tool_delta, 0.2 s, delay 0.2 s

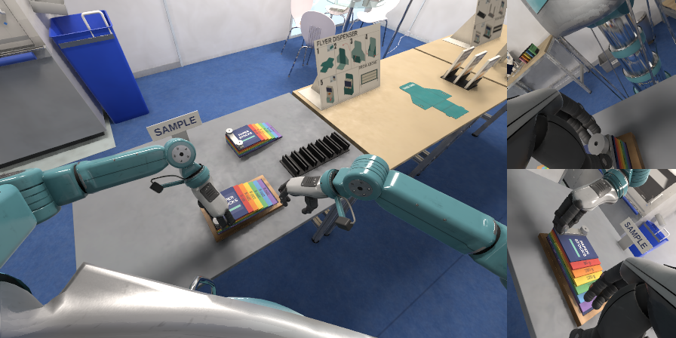R 116 520 271, -1 100 0, -86 0 52, 39, tips 15 20 124, 21 74 126, 4 74 125. L -102 558 249, -1 100 0, -78 0 63, 27, tips 16 -27 124, 22 -68 125, 4 -68 125. Base. Camera 637, 0 79 61, 100 0 0

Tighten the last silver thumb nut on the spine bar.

R500500500500500500501t500500500m500501500 L501499500500500394502t500501500i500500500m500499500 B500500500
